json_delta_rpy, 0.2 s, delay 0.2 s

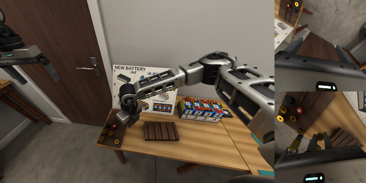R 361 -23 97, 0 0 -100, 58 -81 0, 23. L 490 320 322, 0 0 -100, 0 100 0, 110. Base. Camera 122 -14 534, 73 -13 -67, -17 -99 0

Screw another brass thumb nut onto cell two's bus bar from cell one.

{"right": {"position": {"x": 10.0, "y": -50.9, "z": 11.0}, "rotation": {"roll": -0.2, "pitch": 0.1, "yaw": 16.9}, "grip": 0.12}}
